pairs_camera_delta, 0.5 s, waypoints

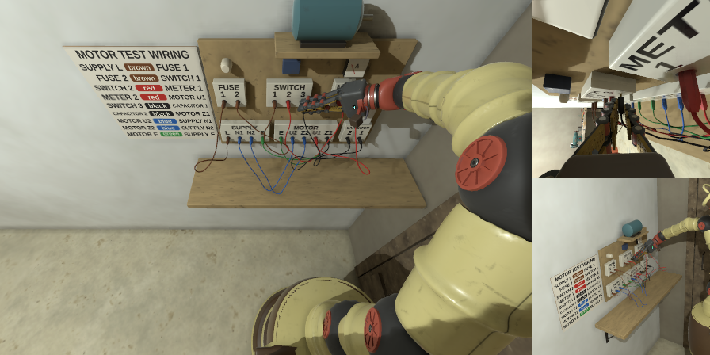R 127 -222 668, -79 -6 60, 51 48 72, 11. Base. Camera 744, 0 -59 -81

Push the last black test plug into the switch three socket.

position x=+1 y=-12 z=+7 rotation rx=+0.3 ry=+0.2 rz=+0.4 grip=-11 | base forward=+0 left=+0 turn_left=+0.0
